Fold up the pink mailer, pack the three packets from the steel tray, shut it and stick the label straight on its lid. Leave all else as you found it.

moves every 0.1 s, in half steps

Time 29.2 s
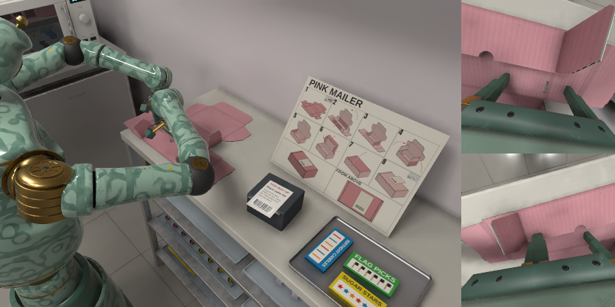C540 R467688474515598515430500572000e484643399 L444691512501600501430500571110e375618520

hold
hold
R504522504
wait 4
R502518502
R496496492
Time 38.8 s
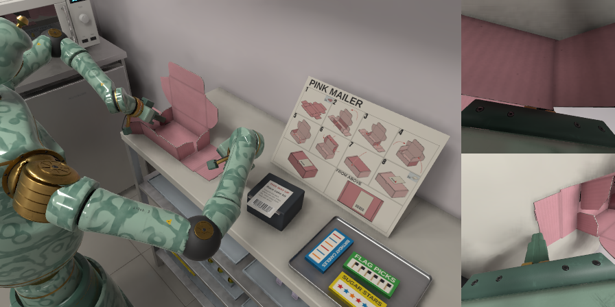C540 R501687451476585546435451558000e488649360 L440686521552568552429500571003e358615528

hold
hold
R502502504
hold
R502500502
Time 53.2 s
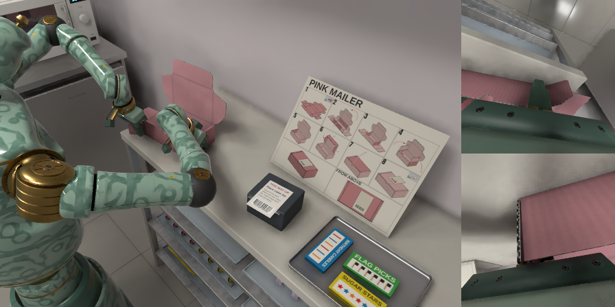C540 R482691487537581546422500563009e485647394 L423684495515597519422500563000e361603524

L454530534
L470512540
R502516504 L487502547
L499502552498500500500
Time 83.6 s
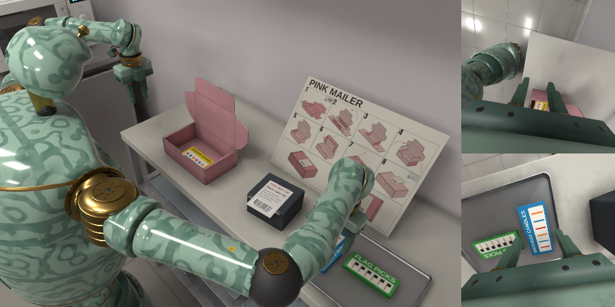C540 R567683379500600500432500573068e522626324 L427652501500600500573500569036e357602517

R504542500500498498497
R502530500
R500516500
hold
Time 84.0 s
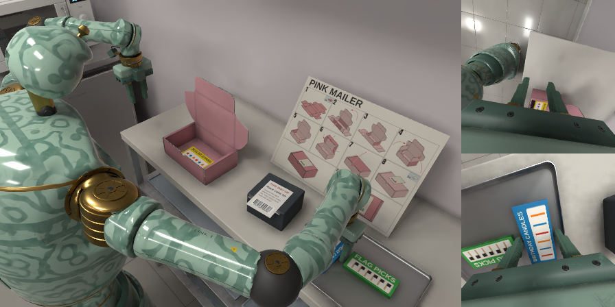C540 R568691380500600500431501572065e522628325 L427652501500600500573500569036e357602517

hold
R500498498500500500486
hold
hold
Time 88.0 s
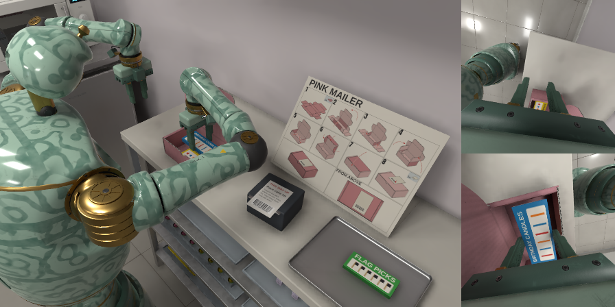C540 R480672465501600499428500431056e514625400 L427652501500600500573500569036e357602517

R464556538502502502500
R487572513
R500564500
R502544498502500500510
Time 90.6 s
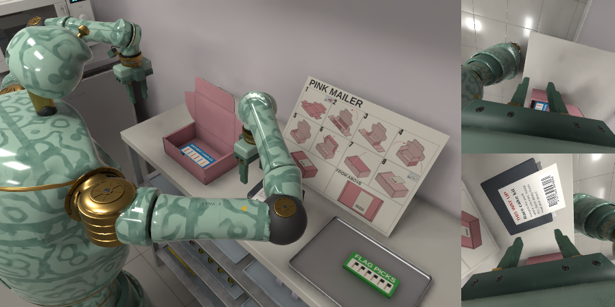C540 R522666421500600501429500430064e528625353 L427652501500600500573500569036e357602517

R580498426498498500500
R580500426498498498500
R580500426
R580500428
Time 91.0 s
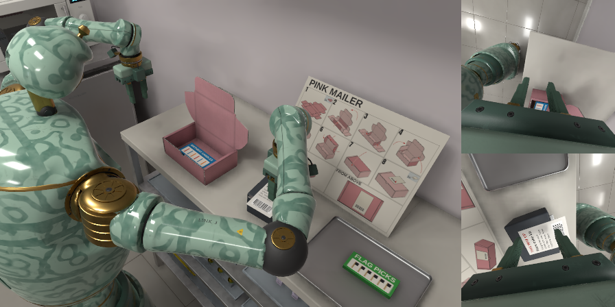C540 R540666405500600500430500429064e526627338 L427652501500600500573500569036e357602517

R580500428500498500500
R580500428
R580502428500498498500
R580506428
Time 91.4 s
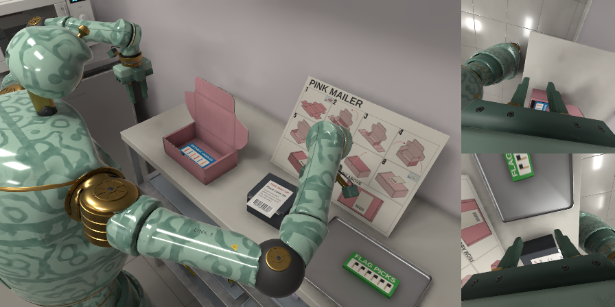C540 R557667390500600501431500428064e524627329 L427652501500600500573500569036e357602517

R580512430498498498500
R580518432
R580522434
R582522434500498498500
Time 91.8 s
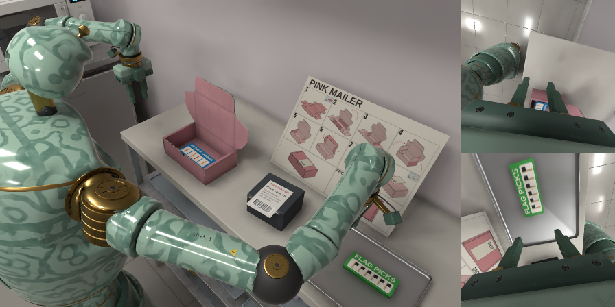C540 R575671375499600500432499427064e523629327 L427652501500600500573500569036e357602517

R580522436
R571520442
R559518451
R533510474
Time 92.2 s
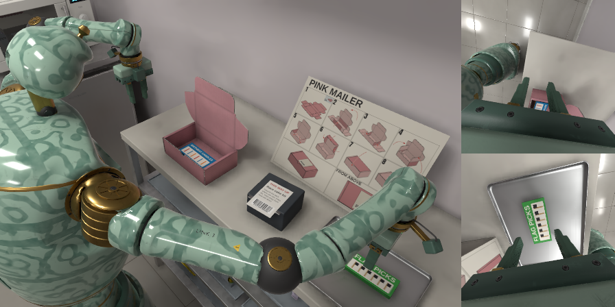C540 R588675364499600500432499426064e524630332 L427652501500600500573500569036e357602517

R512504493
hold
hold
R498524500
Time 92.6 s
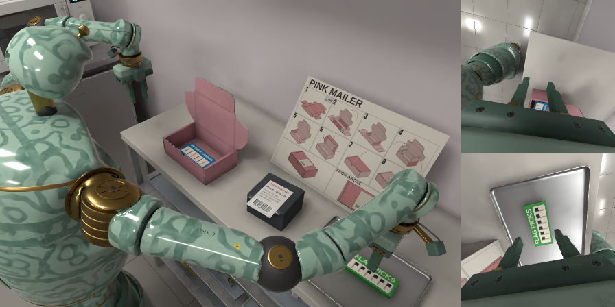C540 R589676363500600500432500426064e525630333 L427652501500600500573500569036e357602517

R496550498
R496558496
R498552498
R498542498
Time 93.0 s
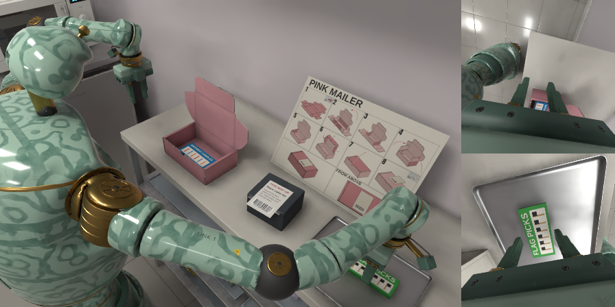C540 R589688362500600500432500426064e524635332 L427652500500600500573500569036e357602517

R498532498
R498516498
hold
hold
R500500500500500500483
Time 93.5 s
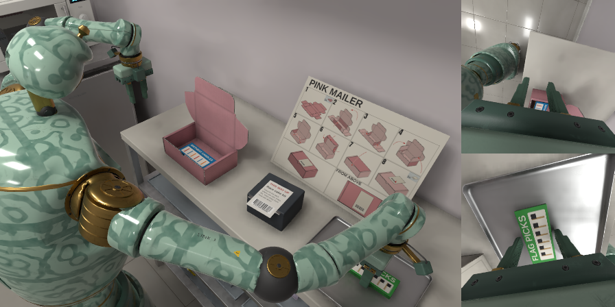C540 R589691362500600500432500426064e523636332 L427652501500600500573500569036e357602517

R500500500
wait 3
R498498500500500500494
hold
hold
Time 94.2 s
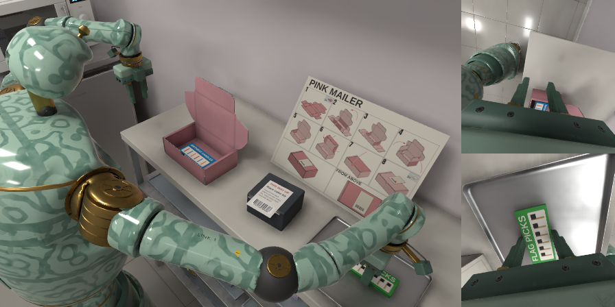C540 R589691362500600500432500426052e523636332 L427652501500600500573500569036e357602517

R494460504
R485424511
R462422530500502500500
R437440551
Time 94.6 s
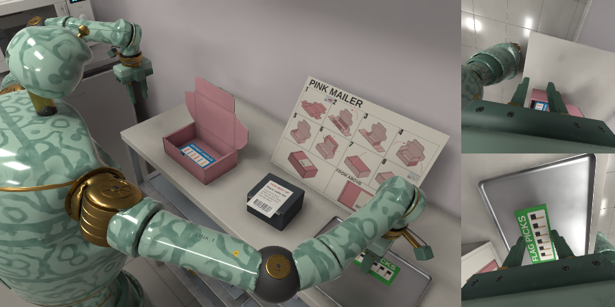C540 R585679366501600500432500427052e523633329 L427652501500600500573500569036e357602517

R424454562
R420460568500502502500
R418462570
R418464568
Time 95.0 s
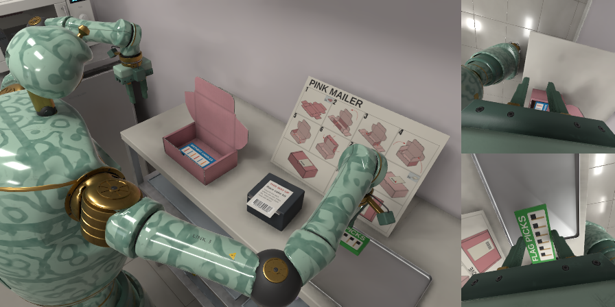C540 R569670380501600499431500428052e522630326 L427652501500600500573500569036e357602517

R416472570502502502500
R416480572
R416490574
R416496576500502502500
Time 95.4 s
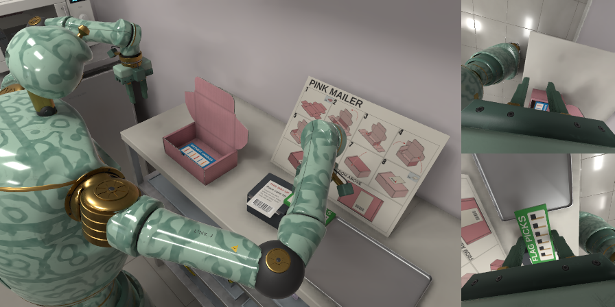C540 R551666395501600500430501428052e524628330 L427652501500600500573500569036e357602517

R416498576
R416498576500502502500
R416500576
R416500574
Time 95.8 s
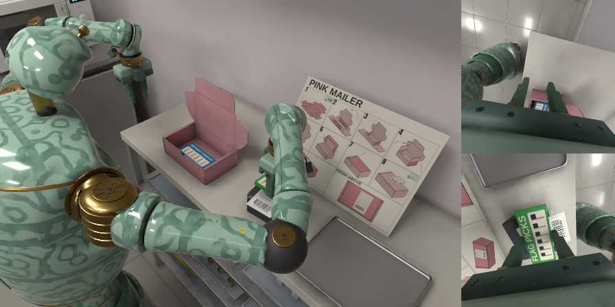C540 R534666411501600500429500430052e527627341 L427652501500600500573500569036e357602517

R418500574
R420502574500502502500
R420508576
R422512576502502500500
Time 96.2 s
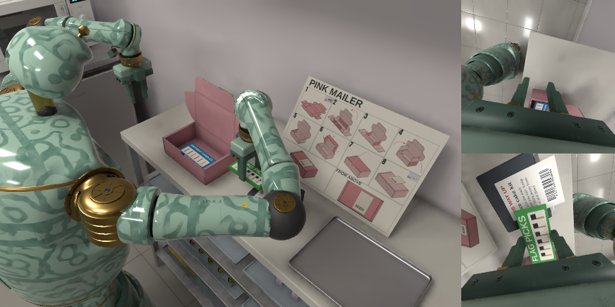C540 R516667427500600499428500430052e528626358 L427652501500600500573500569036e357602517

R424512576502502500500
R424510578
R424506580
R424502580e471500593
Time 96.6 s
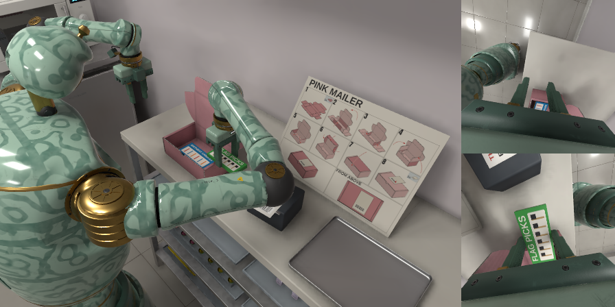C540 R500670444500600499428500431052e525625378 L427652501500600500573500569036e357602517

R424500578e465502590
R426500578e457500590
R426504578e451502587
R430514572
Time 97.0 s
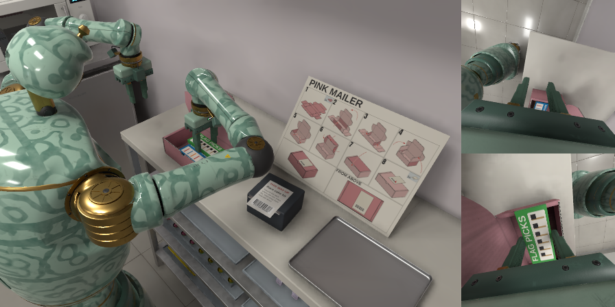C540 R484670461500600499428500431052e515625398 L427652501500600500573500569036e357602517

R451542549
R477564527
R493560510502500502500
R500544502502500502510
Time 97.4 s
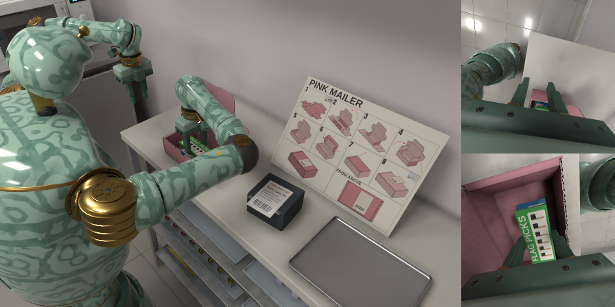C540 R477681469500600500428500431052e509632405 L427652501500600500573500569036e357602517

R500524498500500500508
R500508498
hold
hold
hold
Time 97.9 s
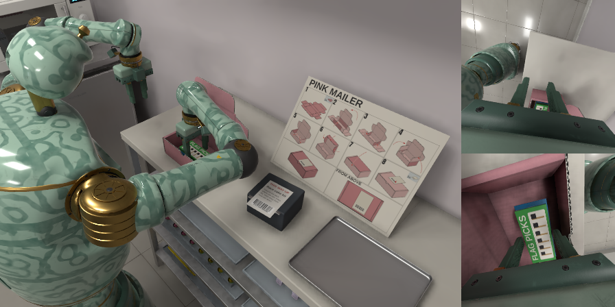C540 R477685469500600500428500431060e509634405 L427652501500600500573500569036e357602517

R500460498502500500500
R502422496504500502496 L506496498
R515408483 L534484498498500498500
R532412468502500502494e528448465 L568474498496500496500
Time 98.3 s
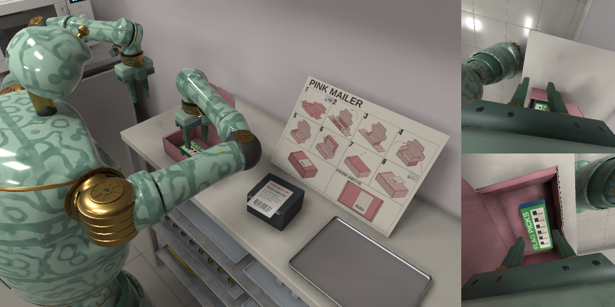C540 R478671467499600502428501431056e512625403 L430650501500600499573500569036e360601517

R551426451502500504500 L592468499496500496500
R561438439502500504494 L600466503496500494500
R566444433502500502500 L601470514494500494500
R566444433502500502493 L597478527494500494500
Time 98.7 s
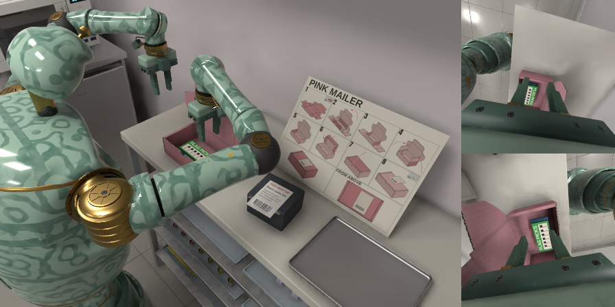C540 R490657456497600504427501431044e520617389 L451644502503600495573501569036e378597516

R566446435502500502500 L586488537496500494500
R567448444502500502500 L570494536496500494500
R571454480502500504500e508488468 L541496522
R573466522502500504500
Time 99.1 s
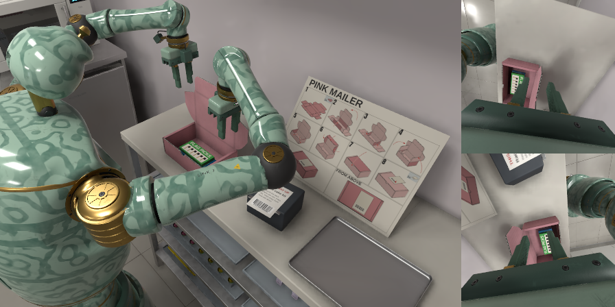C540 R505646446494600507427501431037e525613376 L465642509506599492573501568036e390598513

R561482551502500502500
R547492561502500500497 L498502502
R528498540
R509500513500500500500
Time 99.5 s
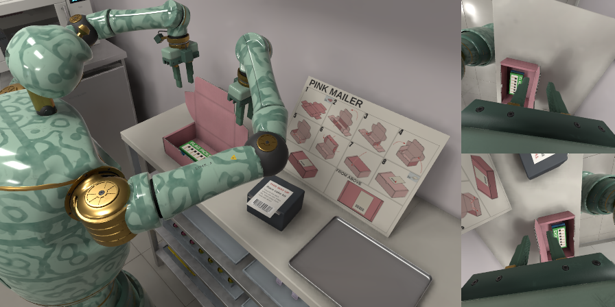C540 R515643456493599507427500431034e522612384 L466642509507599492573501568036e390599513

hold
hold
hold
hold
hold
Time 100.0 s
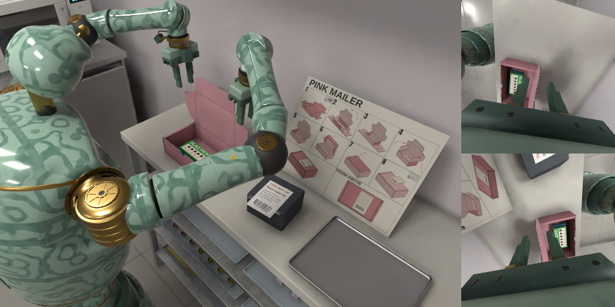C540 R515643456493599507427500431034e522612384 L466642509507599492573500568036e390599513

R500522504 L502520496
R500544506498500502500 L506542496498498502500
R500548508498500504500 L506548498
R500538506 L504538496498500502500
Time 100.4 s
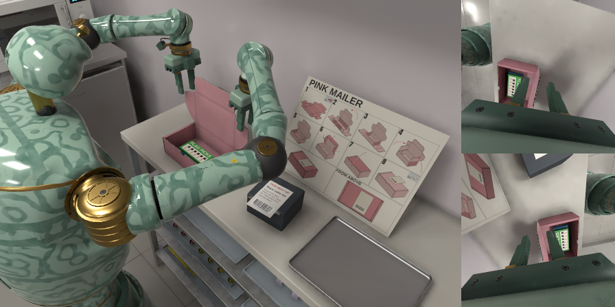C540 R516650457492599506428498431034e522617385 L467648509506599491572502569036e391602514

R498520502 L500520496
R498504498500500500500
hold
R500498500500500500466 L500500500500500500464
